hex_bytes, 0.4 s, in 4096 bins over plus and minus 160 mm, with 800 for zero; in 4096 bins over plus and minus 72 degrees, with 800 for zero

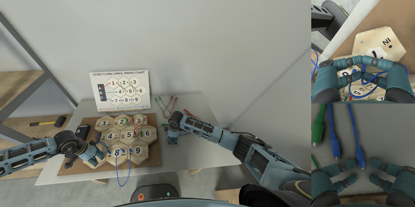R 104 680 305, -2 100 0, -3 0 -100, 24, tips 18 -20 109, 19 20 109, -19 20 109, -19 -20 109. L -313 615 167, 15 99 4, -77 9 63, 0, tips 19 4 110, 19 -7 110, -19 -10 108, -19 7 105. Base. Head -5 48. Camera 673, 0 74 67, 100 0 0

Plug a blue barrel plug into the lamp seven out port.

8038047FE800800800BF48008008008008008008008008008008008007FB7FC7E8800800800FFF800800800800800800800800800800800800800800800800800
